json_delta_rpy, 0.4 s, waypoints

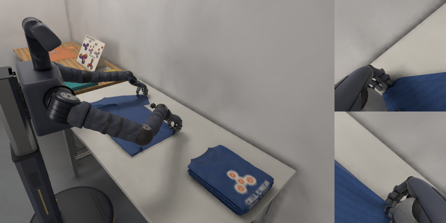R 674 -142 30, 7 1 -100, 99 13 7, 0, tips 16 43 122, 20 58 125, 4 58 125, -12 53 122, -28 55 109. L 727 369 18, 3 1 -100, -99 -13 -3, 55, tips 14 -12 124, 21 -82 125, 4 -82 125, -13 -82 122, -28 -84 109. Base. Camera -37 -1074 876, 49 70 -52, 83 -55 5

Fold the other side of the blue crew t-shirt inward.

{"right": {"position": {"x": 0.0, "y": -0.1, "z": 0.0}, "thumb": {"thumb_x": 3.3, "thumb_y": 24.5, "thumb_z": -12.7}, "index": {"index_x": -0.2, "index_y": -17.9, "index_z": -7.3}, "middle": {"middle_x": 0.3, "middle_y": -7.7, "middle_z": -3.3}, "ring": {"ring_x": 0.0, "ring_y": 0.3, "ring_z": 0.0}, "little": {"little_x": 0.1, "little_y": 0.0, "little_z": 0.0}}, "left": {"position": {"x": 0.2, "y": 0.1, "z": -3.6}, "thumb": {"thumb_x": 0.1, "thumb_y": 0.2, "thumb_z": 0.0}, "index": {"index_x": 0.0, "index_y": -0.2, "index_z": 0.0}, "middle": {"middle_x": 0.0, "middle_y": -0.1, "middle_z": 0.0}, "ring": {"ring_x": 0.0, "ring_y": -0.2, "ring_z": 0.0}, "little": {"little_x": -0.2, "little_y": 0.5, "little_z": 0.0}}, "base": {"forward": 0.1, "left": 0.0, "turn_left": 0.0}}
